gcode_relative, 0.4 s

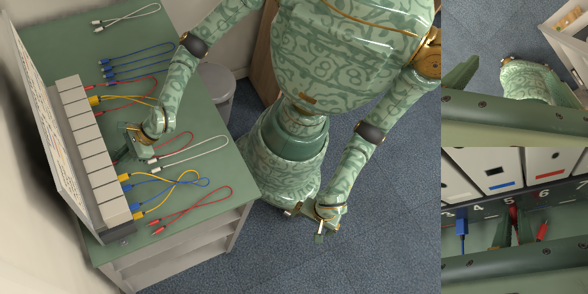R 598 -406 889, 58 -41 -70, -57 -82 0, 11. L 432 198 789, 0 0 -100, 0 -100 0, 110. Base. Camera 934 40 2041, -42 -16 -89, -50 87 8

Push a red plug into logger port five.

T1 G91 G1 X0.0 Y0.0 Z0.0 A0.0 B0.0 C0.0 S21.3
M100 (base) -0.3 0.1 0.0
